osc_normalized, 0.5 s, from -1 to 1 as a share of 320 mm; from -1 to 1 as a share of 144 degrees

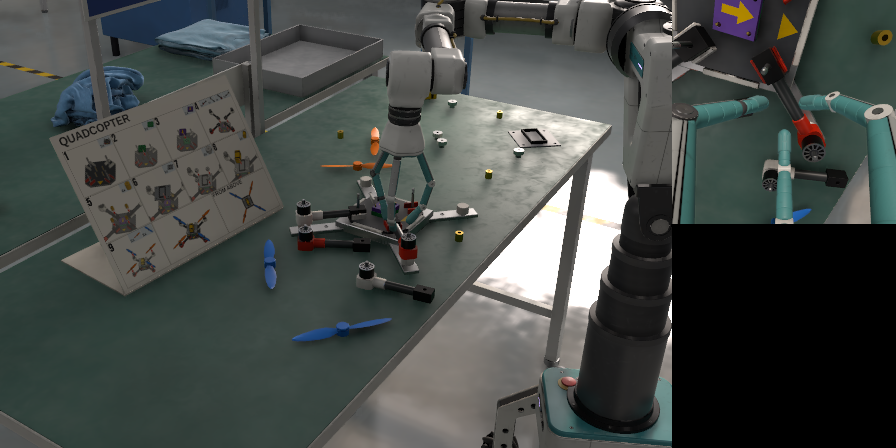R 491 72 69, 3 2 -100, -77 64 -1, 38, tips 0 -25 200, 22 12 199, -22 13 200. Base. Camera 424 1435 817, 12 -87 -49, -99 -13 0

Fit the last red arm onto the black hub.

[0.207, 0.017, 0.046, -0.010, 0.003, 0.289, 0.57, 0.000, 0.000, 0.000, 0.000, 0.000, 0.000, 0.000, 0.000, 0.000, 0.000, 0.000, 0.000]
